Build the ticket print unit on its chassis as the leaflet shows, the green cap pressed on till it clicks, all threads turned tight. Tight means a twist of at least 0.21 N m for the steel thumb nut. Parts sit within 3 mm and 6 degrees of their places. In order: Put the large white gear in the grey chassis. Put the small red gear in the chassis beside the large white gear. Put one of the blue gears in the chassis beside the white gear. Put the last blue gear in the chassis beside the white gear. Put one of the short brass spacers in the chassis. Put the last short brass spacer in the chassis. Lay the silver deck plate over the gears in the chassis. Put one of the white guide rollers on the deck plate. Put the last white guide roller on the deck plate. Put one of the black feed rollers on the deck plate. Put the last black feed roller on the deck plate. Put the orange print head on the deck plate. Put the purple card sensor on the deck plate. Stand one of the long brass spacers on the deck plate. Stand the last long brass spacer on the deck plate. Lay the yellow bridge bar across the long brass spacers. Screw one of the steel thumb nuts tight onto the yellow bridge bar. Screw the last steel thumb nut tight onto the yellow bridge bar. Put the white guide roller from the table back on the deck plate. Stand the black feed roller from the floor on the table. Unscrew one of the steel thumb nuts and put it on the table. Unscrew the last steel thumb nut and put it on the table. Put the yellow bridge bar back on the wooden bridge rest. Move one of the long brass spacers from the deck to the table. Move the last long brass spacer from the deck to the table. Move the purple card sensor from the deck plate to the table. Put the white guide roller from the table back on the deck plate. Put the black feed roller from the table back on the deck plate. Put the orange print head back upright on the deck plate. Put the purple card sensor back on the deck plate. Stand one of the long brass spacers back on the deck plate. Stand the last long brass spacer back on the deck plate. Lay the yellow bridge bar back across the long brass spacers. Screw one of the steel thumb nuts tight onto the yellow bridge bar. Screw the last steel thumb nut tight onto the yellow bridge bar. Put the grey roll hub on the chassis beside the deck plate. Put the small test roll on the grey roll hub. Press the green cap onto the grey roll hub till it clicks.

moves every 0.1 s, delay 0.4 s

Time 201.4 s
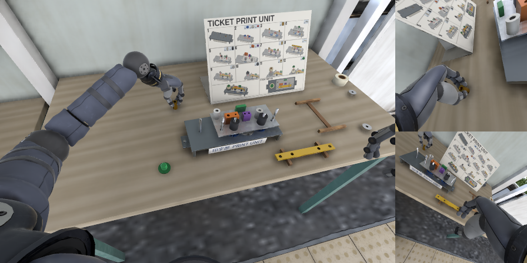C550 R594584302500600500482500598026t515526625i523567626m506568625r490540566l478539560e641551205 L479624389500600500428500431009t515464624i524441626m506439625r490460563l479460557e414593311 E518550

L547476483500496500500t501486495i499508497m500506497l500499498
L551482481500496500500t501485495i499509497m499507497l500499498
L552486481500496500500t501484494r500499499
L553487481500496500500t501487495i498507497l500499499
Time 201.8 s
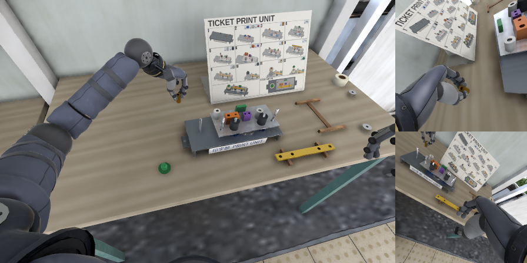C550 R595584302500600500482500598026t515526625i523567626m506568625r490540566l478539560e641551205 L485612387500600500428500430009t515464624i524441626m506439625r490460560l479460554e417590315 E518550

L552487481500495500500t501490497i498505498m500505498r499499499
L552487481500495500500r499499499
L552488481501496500500
L552488481501496500500i499506498r500499499
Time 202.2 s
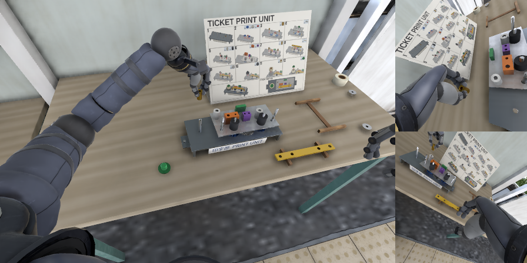C550 R594584302500600500482500598026t515526625i523567626m506568625r490540566l478539560e641551205 L502604381500600500432500427008t515464624i525442625m506439625r490459557l478459552e430589320 E518550

L552487481500495500500e537488505
L552487481500495500500
L551489481500496500500
L547492482
